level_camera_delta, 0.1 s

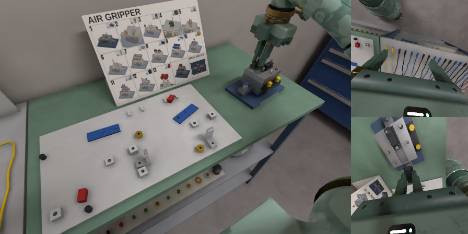R 270 299 505, -2 100 0, 41 1 -91, 14. L -447 195 -116, 0 100 0, -88 0 -48, 110. Base. Head -29 49. Camera 1318, 0 75 66, 100 0 0

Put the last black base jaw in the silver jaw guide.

R527502525501481499486 L500500500 B500500500
